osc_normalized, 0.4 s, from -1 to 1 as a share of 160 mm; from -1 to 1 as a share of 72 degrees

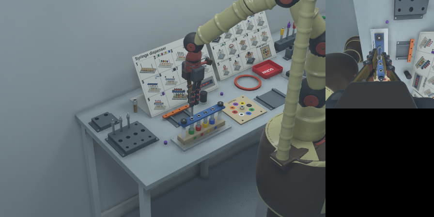R 411 292 214, 0 0 -100, 100 3 0, 13. Base. Camera -959 1381 1460, 66 -45 -59, -57 -82 -1

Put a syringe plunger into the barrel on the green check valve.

[-0.003, -0.003, -0.045, 0.000, 0.000, 0.000, 1.00, 0.000, 0.000, 0.000]
